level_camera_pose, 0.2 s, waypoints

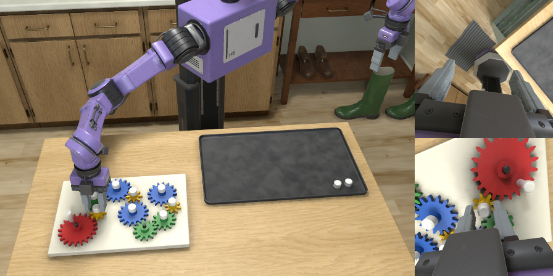R -318 978 771, -1 99 -14, -100 0 6, 33. L 566 787 1205, 0 100 0, -75 0 -66, 94. Base. Camera 1912, 0 68 73, 100 1 0
R420745443499599486400500506033 L642697551500600500425500434094 B500500500

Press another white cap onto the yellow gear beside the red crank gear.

R421744443499599486400500506033
